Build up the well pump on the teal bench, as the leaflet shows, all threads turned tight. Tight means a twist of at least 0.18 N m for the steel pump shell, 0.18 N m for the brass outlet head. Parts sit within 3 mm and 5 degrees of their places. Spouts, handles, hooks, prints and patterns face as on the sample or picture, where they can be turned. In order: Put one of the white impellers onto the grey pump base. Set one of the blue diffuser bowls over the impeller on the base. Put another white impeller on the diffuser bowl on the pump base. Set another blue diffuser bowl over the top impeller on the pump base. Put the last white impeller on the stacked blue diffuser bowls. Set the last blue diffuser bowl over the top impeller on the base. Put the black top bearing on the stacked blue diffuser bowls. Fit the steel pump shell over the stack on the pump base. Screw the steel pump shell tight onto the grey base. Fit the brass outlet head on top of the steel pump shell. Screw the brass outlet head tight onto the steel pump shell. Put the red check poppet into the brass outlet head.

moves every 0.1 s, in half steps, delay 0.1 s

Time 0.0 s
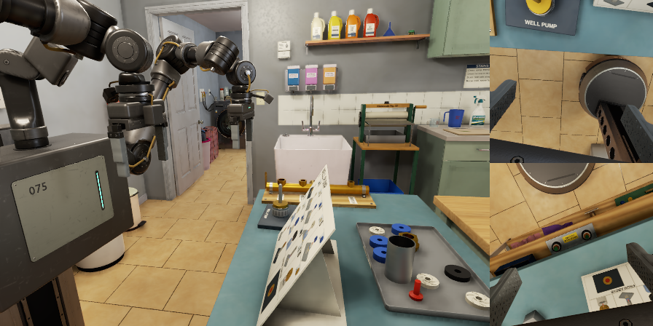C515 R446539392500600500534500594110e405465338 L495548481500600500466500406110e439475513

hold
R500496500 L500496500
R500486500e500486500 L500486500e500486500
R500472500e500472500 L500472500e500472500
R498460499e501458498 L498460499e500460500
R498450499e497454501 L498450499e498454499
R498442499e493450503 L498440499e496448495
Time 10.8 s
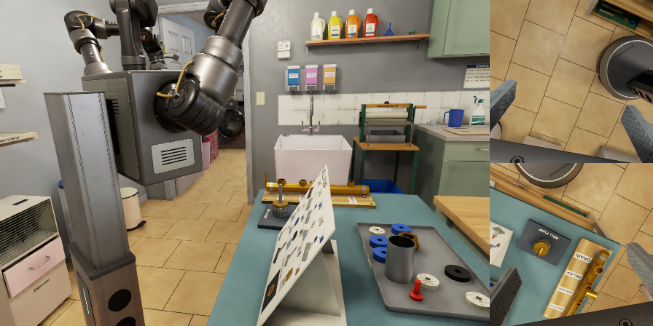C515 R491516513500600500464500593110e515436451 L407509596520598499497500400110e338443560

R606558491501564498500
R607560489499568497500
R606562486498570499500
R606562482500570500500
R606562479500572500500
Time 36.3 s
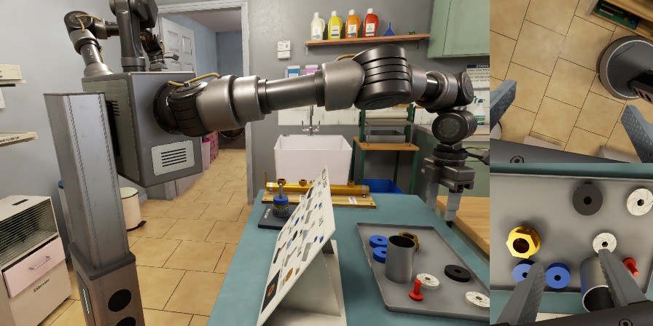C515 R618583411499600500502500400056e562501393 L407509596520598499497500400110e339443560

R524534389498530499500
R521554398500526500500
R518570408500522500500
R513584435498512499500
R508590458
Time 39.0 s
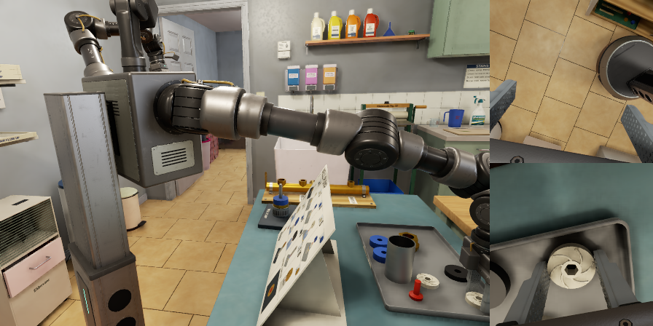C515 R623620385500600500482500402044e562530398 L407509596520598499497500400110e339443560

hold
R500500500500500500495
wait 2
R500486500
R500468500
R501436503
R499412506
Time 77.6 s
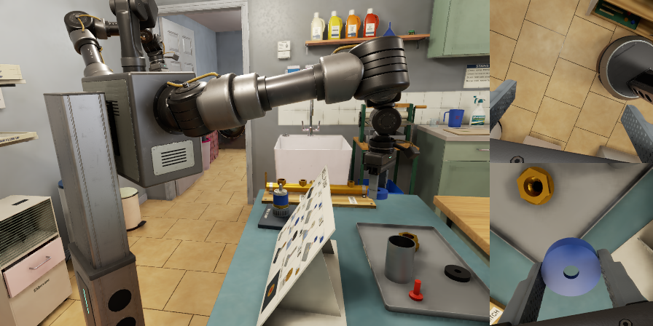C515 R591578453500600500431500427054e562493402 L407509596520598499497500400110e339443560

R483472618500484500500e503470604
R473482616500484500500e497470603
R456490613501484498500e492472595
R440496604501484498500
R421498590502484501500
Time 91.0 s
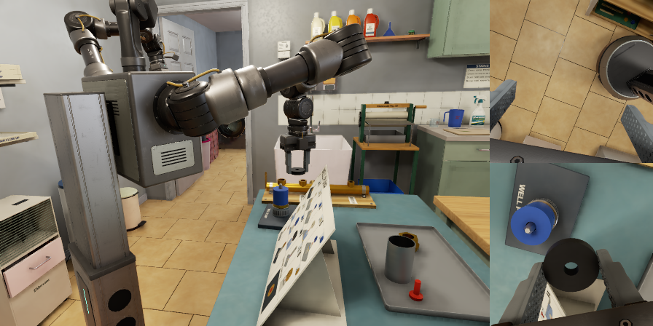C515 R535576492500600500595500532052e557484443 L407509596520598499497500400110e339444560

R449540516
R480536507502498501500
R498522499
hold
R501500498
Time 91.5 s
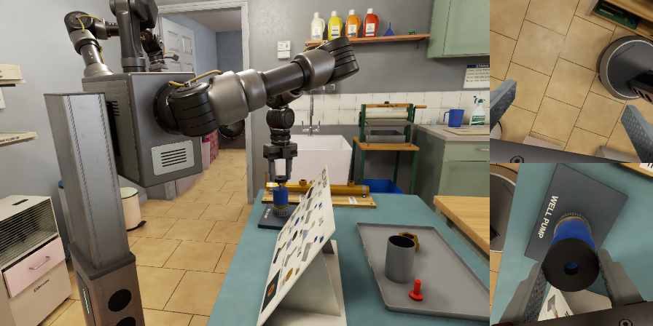C515 R527584495500600500593500537052e557489449 L407509596520598499497500400110e339444560

hold
hold
hold
R503508499
R503518499
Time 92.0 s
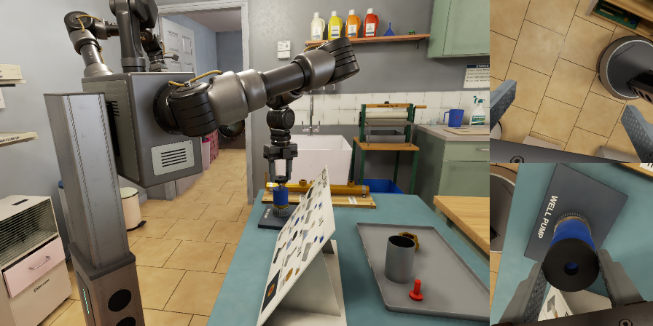C515 R527584495500600500593500537052e557489449 L407509596520598499497500400110e339444560

R500526500
R500526500
R500524500
R500520500
R500512500
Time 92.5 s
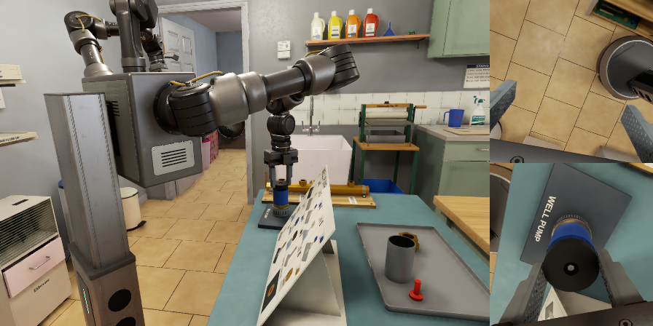C515 R527590495500600500593500537052e558494450 L407509596520598499497500400110e339444560

hold
hold
hold
R500500500500500500513
hold
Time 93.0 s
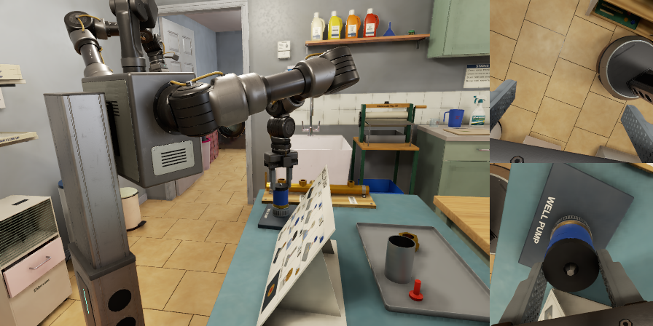C515 R527591495500600500593500537052e558494450 L407509596520598499497500400110e339444560

hold
hold
R498496499
R498486499
R505470499
R525450497
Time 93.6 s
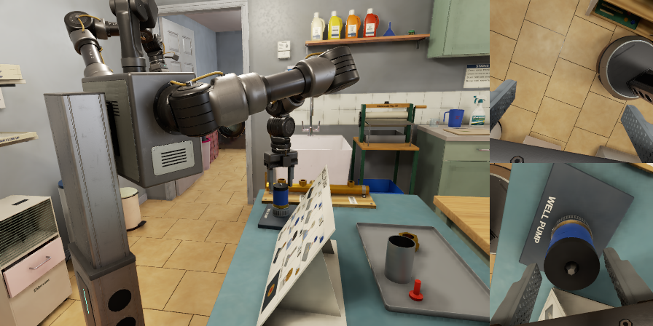C515 R527590495500600500593500537065e557492450 L407509596520598499497500400110e339444560

R551444493e503458460
R582462488e508468447
R605486484
R619498480
R623500478501500498503
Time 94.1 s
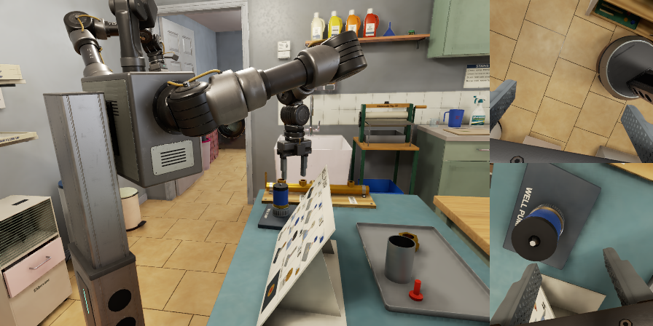C515 R544581493500600500593501537065e560487438 L407509596520598499497500400110e339444560

R617500472
R616500466501500498504
R611500459
R607500450
R601500437
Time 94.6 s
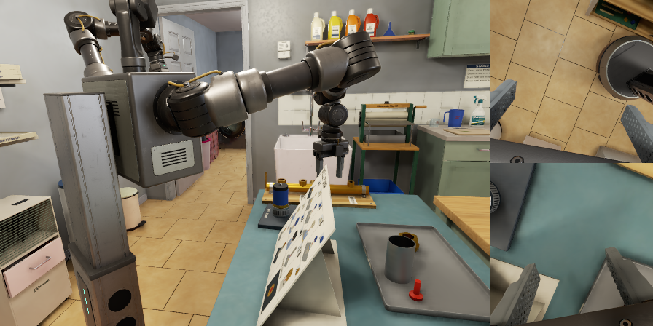C515 R572581485500600500593500537069e562490427 L407509596520598499497500400110e339444560

R592500424499500497503e504500454
R577500411e503498441
R560498399e501500428
R542500390500500500500e498502417
R527500384
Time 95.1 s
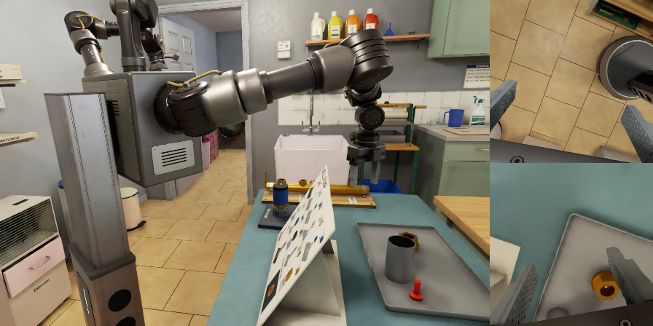C515 R592581464500600500593500537072e563490412 L407509596520598499496500400110e339444560

R515502381
R504502379
R497504380
R491506383
R485508381
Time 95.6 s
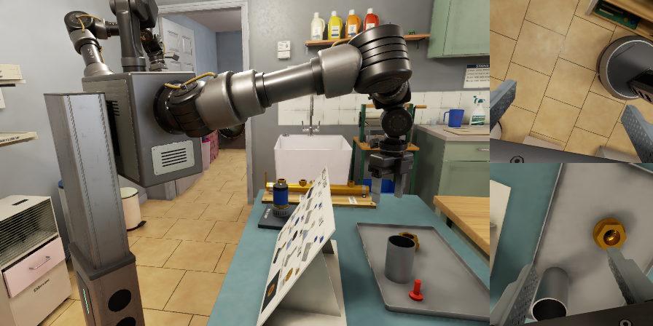C515 R595582435500600500593499537072e558493386 L407509596520598499496500400110e339444560

R484512386
R484522395
R486532415
R491534453
R498528485
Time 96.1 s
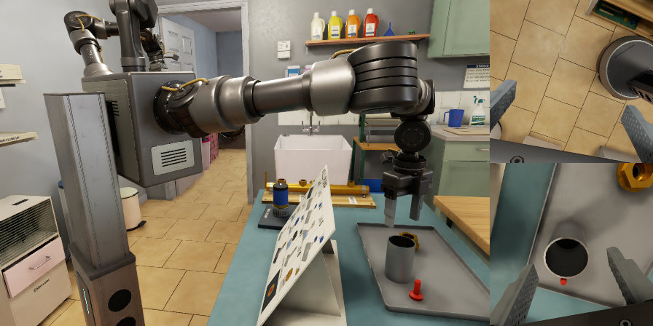C515 R591587410500600501593499537072e551502367 L407509596520598499496500400110e339444560

R500516500
R501506503
hold
hold
hold
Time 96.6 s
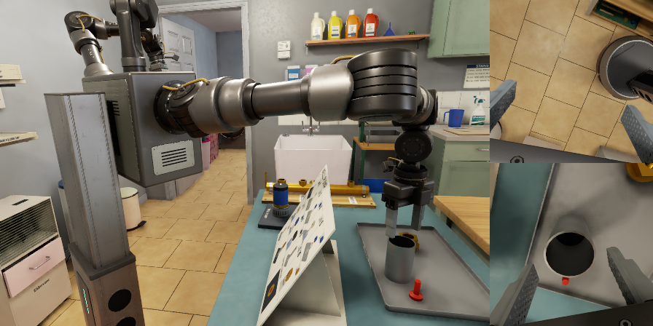C515 R591590409500600500593500537072e551503367 L407509596520598499497500400110e339443560

hold
R500508500
R498518499e501516498
R498530499e503522502
R498538499e503522502
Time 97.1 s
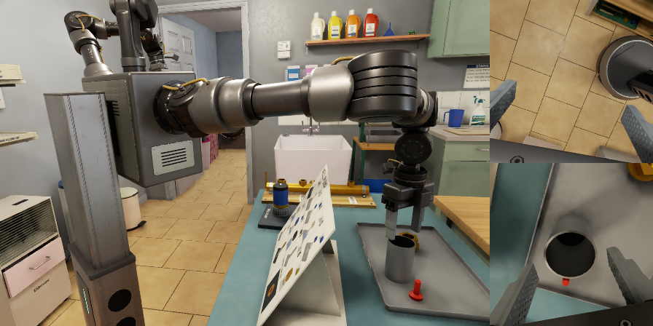C515 R591592409500600500593500537072e551505367 L407509596520598499497500400110e339443560

R498544499e504520505
R500542500e504518505
R500534500
R500524500
R500514500
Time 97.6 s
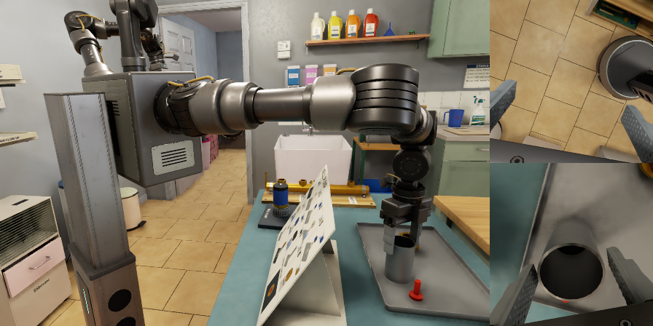C515 R591602409500600500593500537072e552509369 L407509596520598499497500400110e339443560

hold
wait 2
R498498499500500500480
hold
hold
R500500500
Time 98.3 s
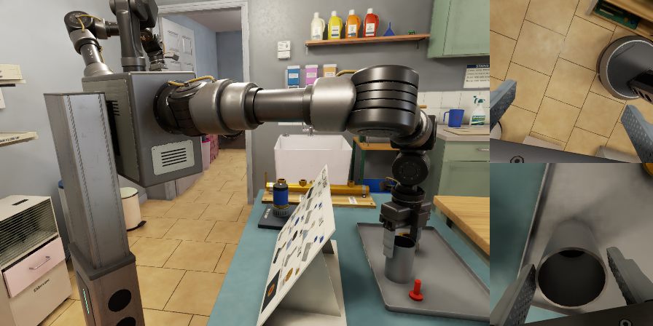C515 R591603409500600500593500537064e552509368 L407509596520598499497500400110e339443560

hold
hold
hold
R500500500500500500490
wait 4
R500488500
R500470500
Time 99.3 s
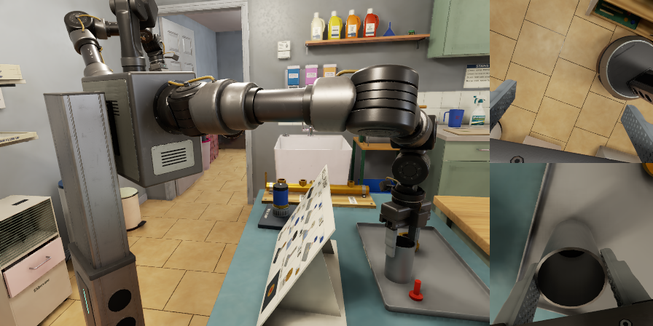C515 R591602409500600500593500537060e552509369 L407509596520598499497500400110e339443560

R500438504
R499410509
R500398516
R499398525e502450513
R500400539500492500500e506424529
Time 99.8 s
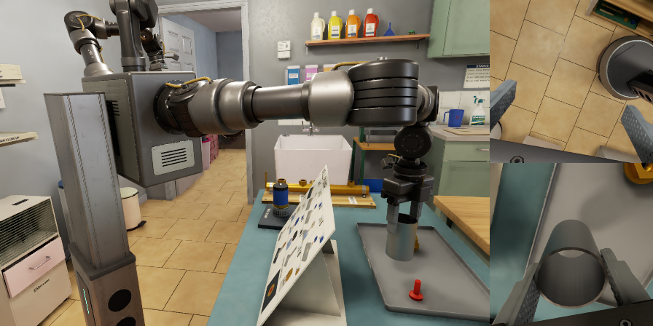C515 R591583411500600500593500537060e551503368 L407509596520598499497500400110e339443560

R501400557500482500500e510414546
R501410573500472500500e514420559
R498424585500464500500e516432568
R497442591500458500500e516440575
R495456595500458500500
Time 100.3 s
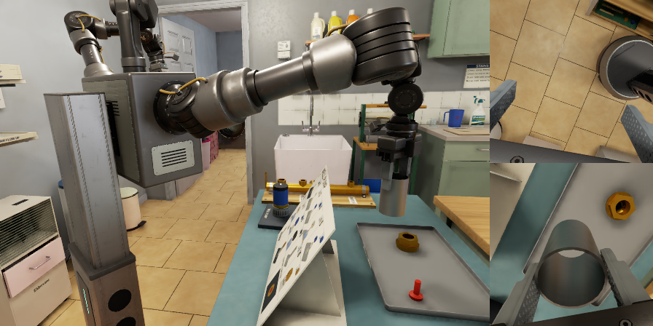C515 R591563429500600500581500559060e554485382 L407509596520598499497500400110e339443560

R491470593500458500500
R488478591500458500500
R482486589502458501500
R478490587502458501500
R471494583502460501500
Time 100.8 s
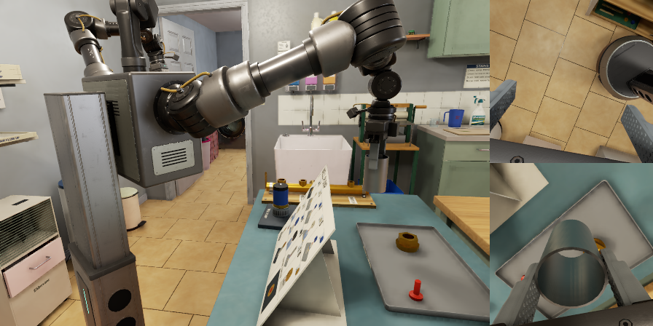C515 R587559451499600500555500583060e557478399 L407509596520598499497500400110e339443560

R468496581501460498500
R459498576500458500500
R455496571500458500500
R448496567500458500500e495482551
R440496565502458501500e493480547
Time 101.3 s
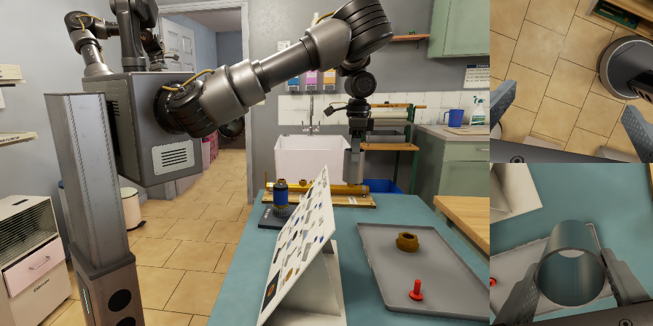C515 R577558470500600500522500597060e557474414 L407509596520598499497500400110e339443560

R436496557502460501500
R431496554500460500500
R426498549500458500500
R420500545500458500500
R414500542502458501500
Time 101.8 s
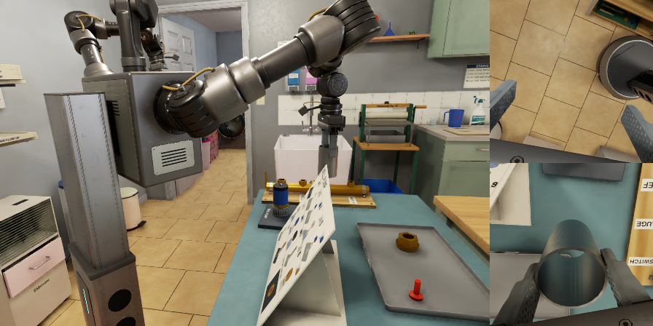C515 R560558483500600500487500599060e555471424 L407509596520598499497500400110e339443560

R409500539502460501500
R403502538500460500500e484484551
R397508536500460500500e481484559
R398516535500464500500e481492563
R404528531499476502500e485504563
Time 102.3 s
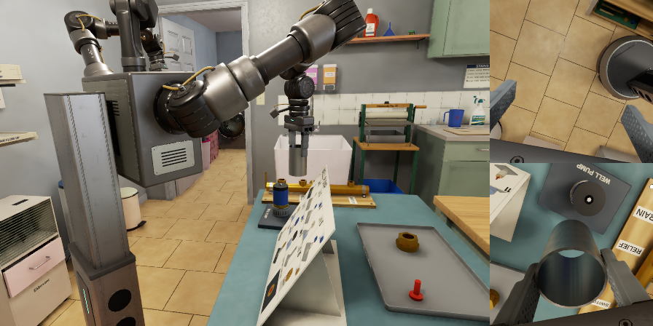C515 R536560492500600500454500589060e552468437 L407509596520598499497500400110e339443560

R431536522499488502500e491514555
R464536509e501520533
R493528500e506518513
R502514497e505510503
Re500502500
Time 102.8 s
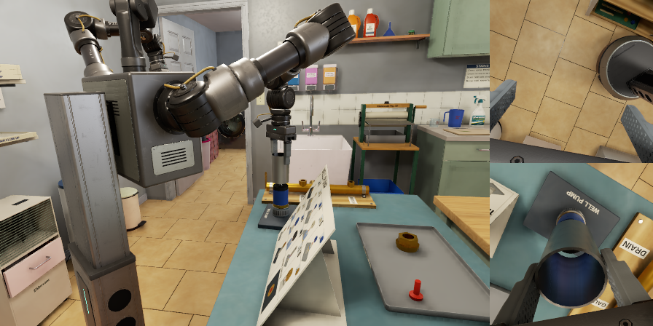C515 R527568495499600500450500586060e551471445 L407509596520598499497500400110e339443560

hold
hold
hold
R500498500
hold
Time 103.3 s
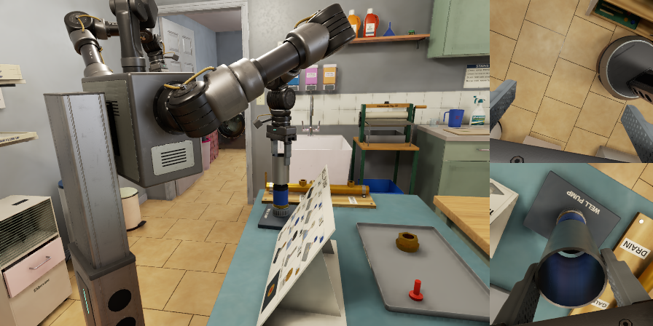C515 R527568495500600500450500586060e551471445 L407509596520598499497500400110e339444560

R500502500
R498508499
R498510499
R500510500
hold
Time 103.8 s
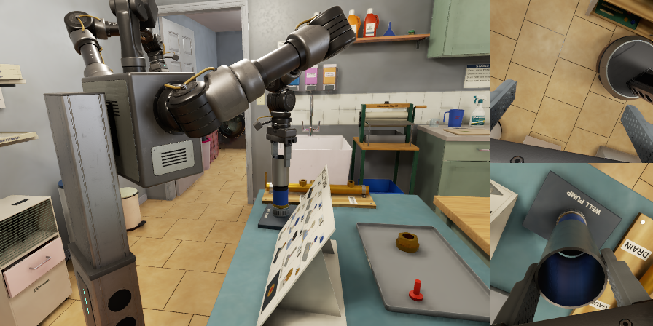C515 R527570495499600500450500586060e552473446 L407509596520598499497500400110e339444560

hold
hold
R498498499
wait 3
R500498500
R500500500
R500504500
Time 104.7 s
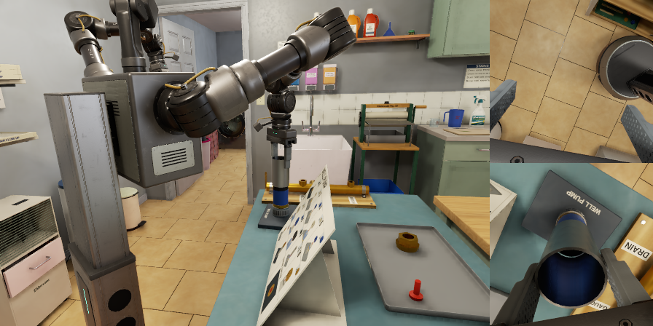C515 R527571495499600500450500586060e552473446 L407509596520598499497500400110e339444560

R498508499
R498510499
R500510500
R500510500
R500508500
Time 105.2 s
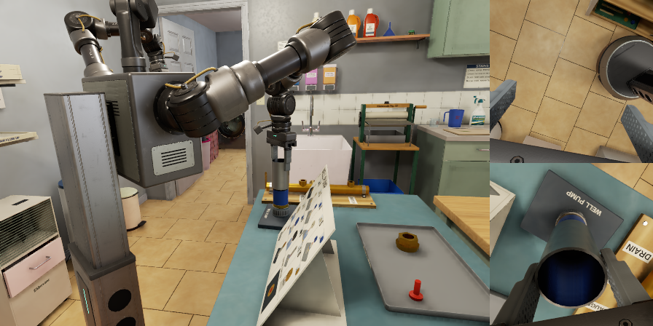C515 R527573495499600500450500586060e552475447 L407509596520598499497500400110e339444560

R498508499
R500510500
R498510499
R500510500
R500510500
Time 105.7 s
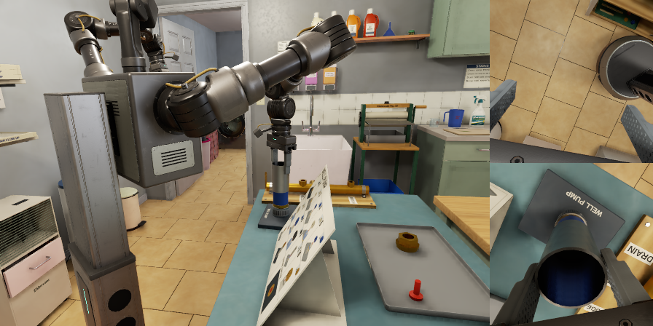C515 R527576495499600500450500586060e553477448 L407509596520598499497500400110e339444560

R500510500
R500508500
R498508499
R498510499
R498510499
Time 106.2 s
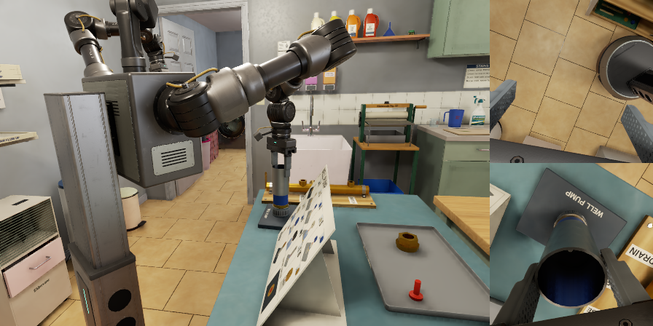C515 R527579495499600500450500586060e554479449 L407509596520598499497500400110e339444560

R500510500
R500510500
R500510500
R498510499
R498508499
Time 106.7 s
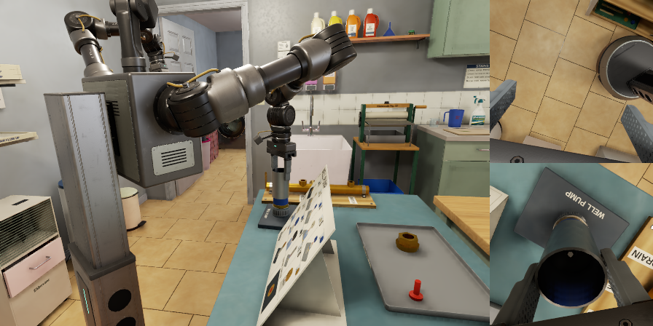C515 R527582496500600500450500586060e554482450 L407509596520598499497500400110e339444560

R500510500
R500510500
R500510500
R498508499
R498508499
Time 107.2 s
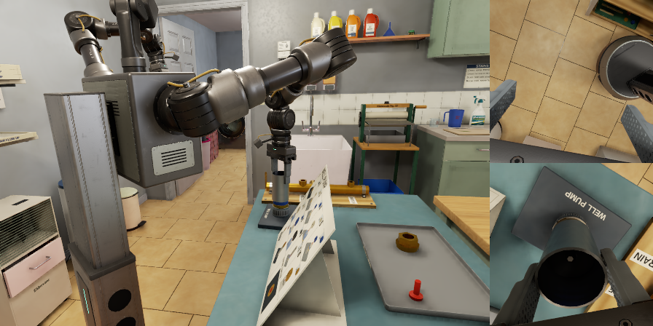C515 R527585496499600500450500586060e555484451 L407509596520598499497500400110e339444560

R501510498
R500510500
R500510500
R500508500
R501508498
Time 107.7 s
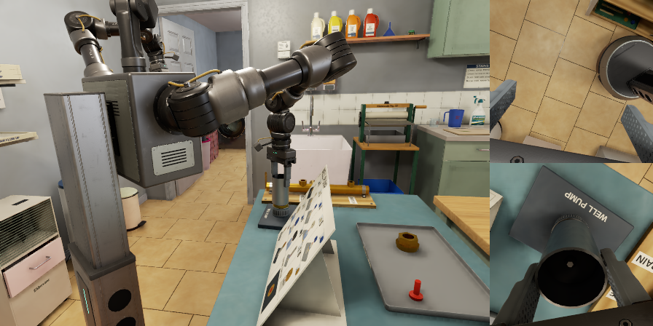C515 R527588496499600500450500586060e555486451 L407509596520598499497500400110e339444560

R500506500e497496505
Re498496503
R500498500
hold
hold
R500498500500528500500
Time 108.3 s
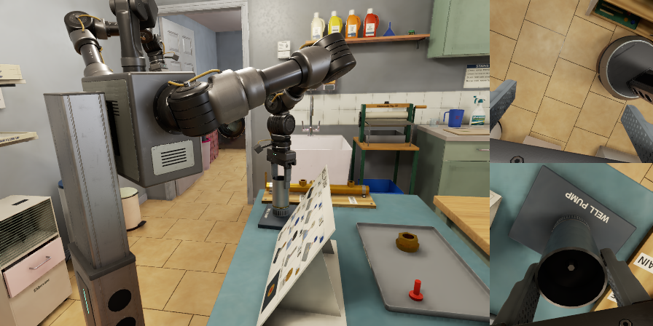C515 R527589495500600500450500586060e555486452 L407509596520598499497500400110e339443560

R500498500500560500500
R500498500500592500500
R500498500500608500500e502504497
R500498500500618500500
R500498500500620500500
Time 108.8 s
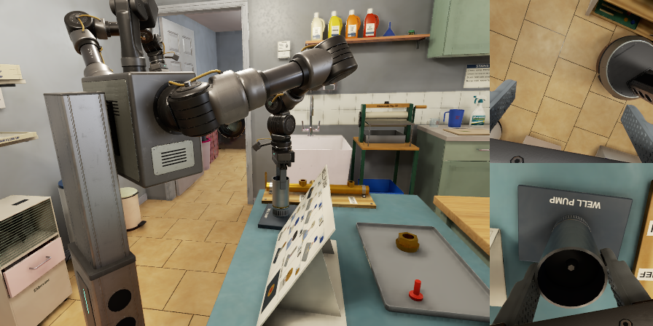C515 R527589495499600500511500599060e556488451 L407509596520598499497500400110e339444560

R500498500500620500500
R500498500498618499500
R500498500498620499500e502506501
R499498502498620499500
R500498500498620499500
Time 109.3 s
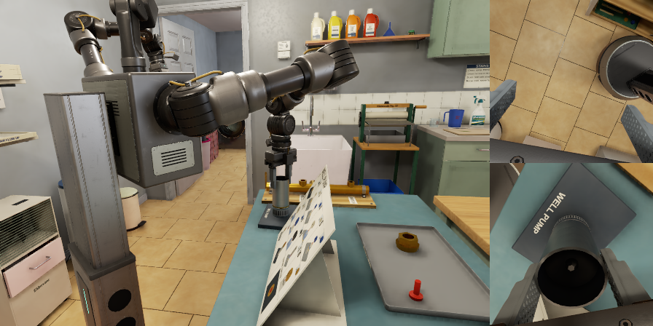C515 R527589495500600501590500543060e557491450 L407509596520598499497500400110e339443560

R500498500497622501500e503508499
R500498500499620502500
R500498500499620502500e500504500
R502498501499620502500
R502498501499622502500
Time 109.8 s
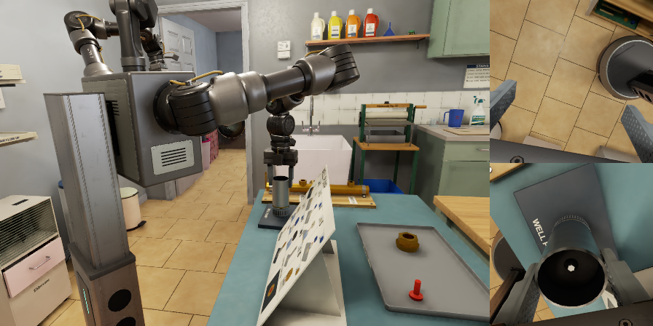C515 R527589495500600501584500445060e557493450 L407509596520598499497500400110e339443560

R502498501499620502500
R500498500499620502500e500506500
R500498500499620502500
R500498500499620502500
R500498500501620503500
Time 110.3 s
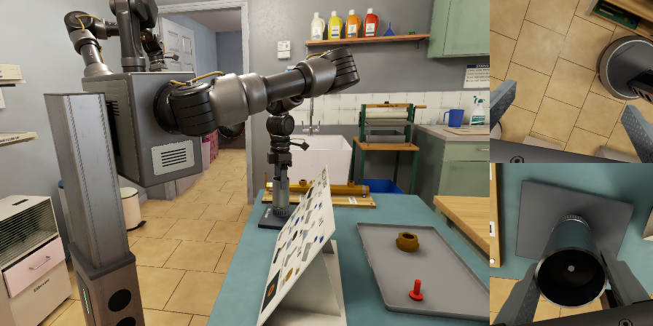C515 R527589495501600500498500400060e558495450 L407509596520598499497500400110e339444560

R500498500501620503500e503508495
R500498500501620503500
R500498500501622503500e499486497
R500498500501622503500e496482500
R500498500502620501500
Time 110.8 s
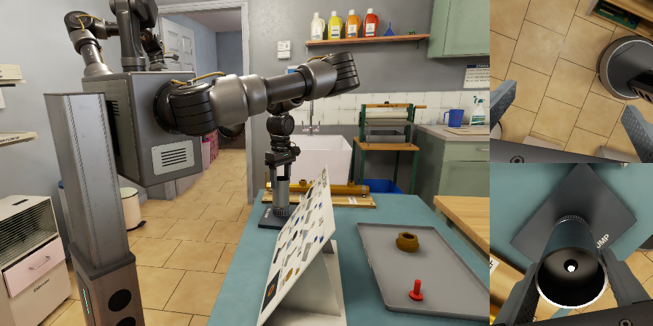C515 R527589496500600500413500450060e558495450 L407509596520598499497500400110e339443560

R500498500502620501500
R498498499502616501500
R498498499502602501500e503506495
R498498499502586501500
R498498499502552501500
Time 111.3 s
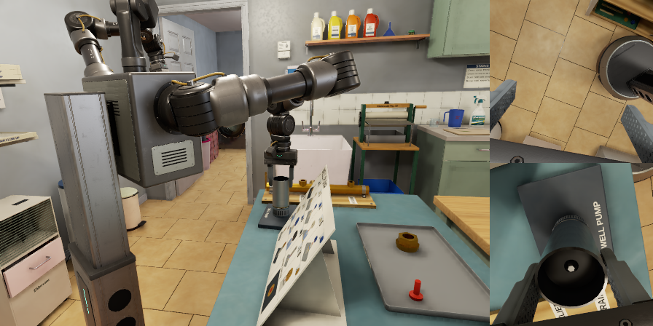C515 R527589496500600500409500541060e558496450 L407509596520598499497500400110e339443560

hold
hold
hold
R498500499502500501513
hold
hold
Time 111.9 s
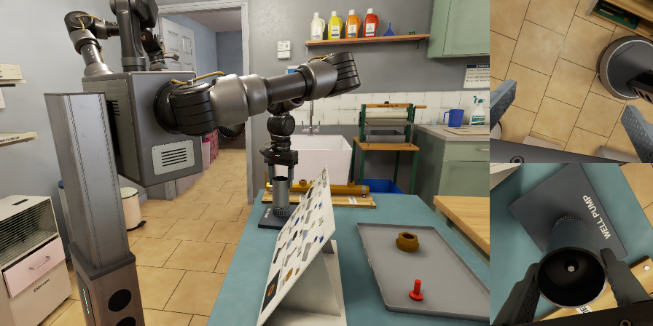C515 R527590496500600500417500555065e558497450 L407509596520598499497500400110e339443560

hold
hold
R500500500500500500500
R500500500500484500500
R500500500500456500500
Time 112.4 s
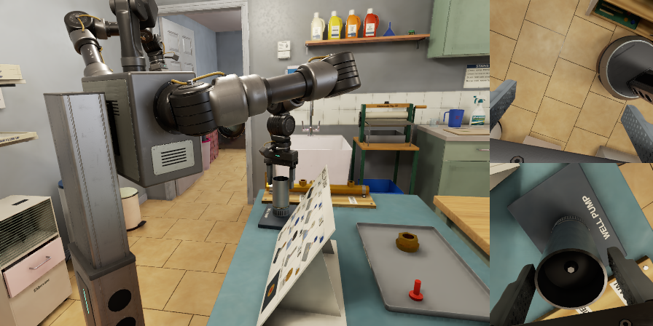C515 R527590495500600500415499552073e559497449 L407509596520598499497500400110e339443560

R500498500500424500500e496488502
R500498500500400500500
R500500500500386500500
R500500500500380500500
R501500498500378500500e495486504
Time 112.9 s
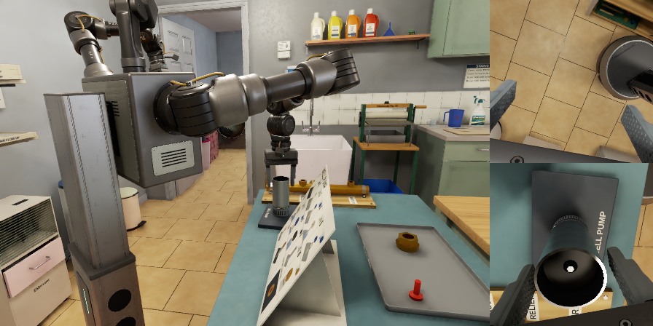C515 R527590495500600500404500473073e558495450 L407509596520598499497500400110e339444560

R501500498502380501500
R498500499502380501500
R498500499500380500500
R500498500501380498500e497490505
R500498500501378498500
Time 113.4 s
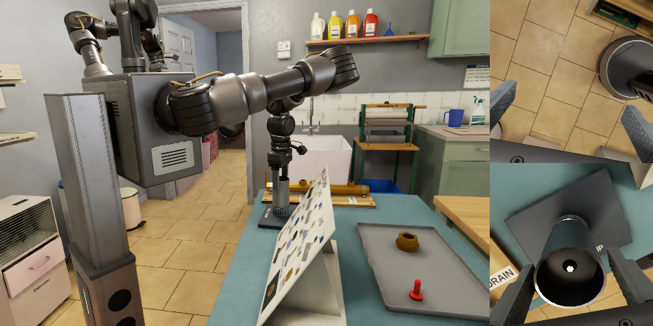C515 R527590495500600500472500404073e557493450 L407509596520598499497500400110e339444560

R500500500502378501500e497488501
R500500500500380500500
R501500498500380500500
R498500499500378500500e496488502
R498500499502378501500
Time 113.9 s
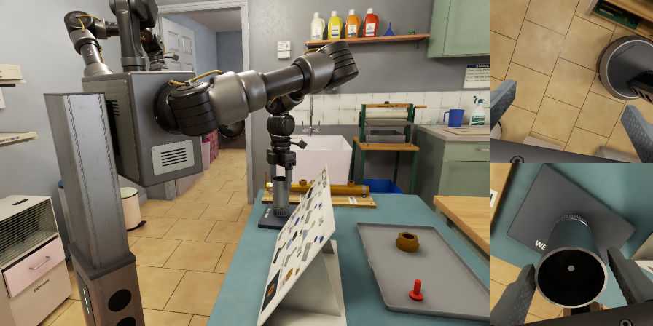C515 R527590495500600500568500427073e557490451 L407509596520598499497500400110e339443560

R500498500502378501500
R500498500500380500500e496488502
R500500500500380500500
R500500500500378500500
R500500500500380500500e495486504
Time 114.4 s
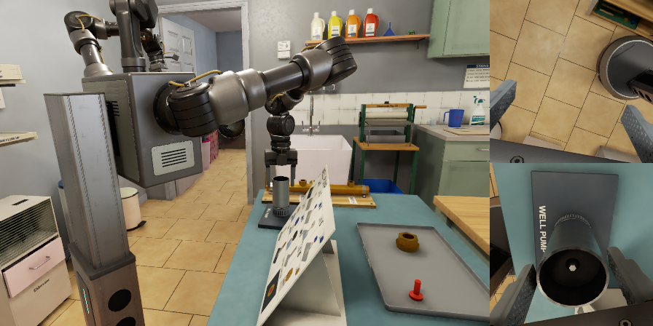C515 R527589495500600500598500521073e556488452 L407509596520598499497500400110e339444560

R500500500502380501500
R500500500502380501500
R499500497502378501500
R500500500501378498500e494486506
R500500500501378498500
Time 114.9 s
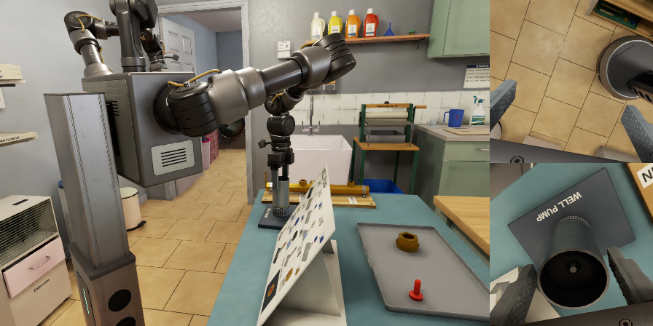C515 R527590495500600500533500594073e555486452 L407509596520598499497500400110e339443560

R500500500500378500500
R498500499500388500500
R501500498500404500500e493488503
R501500498500432500500
R500498500500464500500
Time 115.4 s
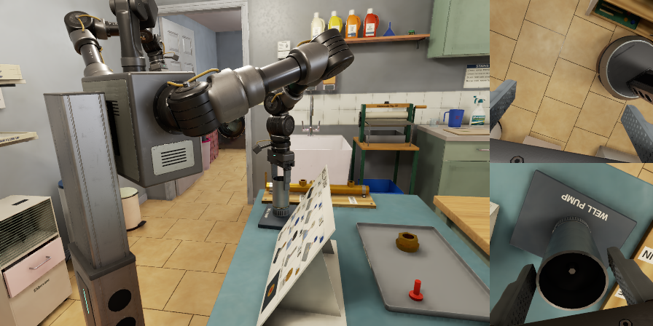C515 R527590495500600500450500586073e553483453 L407509596520598499496500400110e339444560

hold
hold
hold
R503500499500502500479
R502500501500506500500
R502500501500530500500
